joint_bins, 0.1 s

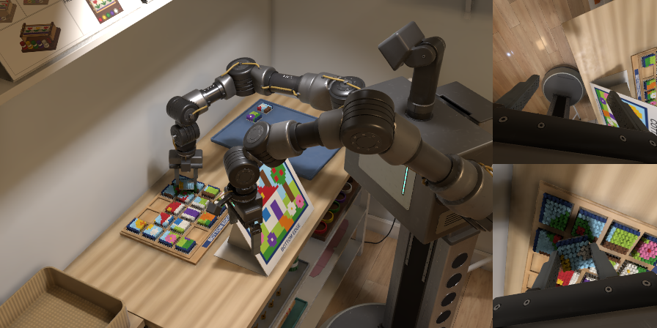R joints 75 67 -86 80 -77 -9 35, 484 -582 79, 5 -7 -100, -92 39 -8, 49. L joints 136 -13 -139 83 -31 50 -166, 536 -19 337, 0 0 -100, 0 -100 0, 110. Torso joints 747. Base. Camera 959 887 1330, -34 -71 -61, -89 45 -3

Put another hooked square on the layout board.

132 115 123 113 131 125 96 90 128 128 128 128 128 128 128 255 128 128 128 128
